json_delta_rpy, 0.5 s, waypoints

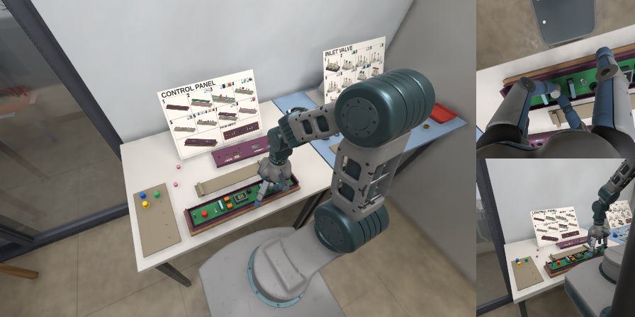R 334 -140 66, 0 0 -100, 85 52 0, 14, tips 0 -17 157, 101 0 155, 0 16 156, -98 0 155. Base. Head -23 52. Camera 9 134 755, 56 -24 -79, -39 -92 0

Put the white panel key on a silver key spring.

{"arm": {"position": {"x": 0.4, "y": -0.2, "z": -4.9}, "grip": 0.00, "thumb": {"thumb_x": 0.0, "thumb_y": 3.1, "thumb_z": -1.5}, "index": {"index_x": -0.2, "index_y": 0.0, "index_z": 0.1}, "middle": {"middle_x": 0.0, "middle_y": -4.0, "middle_z": -2.0}, "ring": {"ring_x": 0.1, "ring_y": 0.0, "ring_z": -0.2}}, "base": {"forward": -0.1, "left": 0.0, "turn_left": 0.0}, "head": {"pan": 0.1, "tilt": 0.0}}
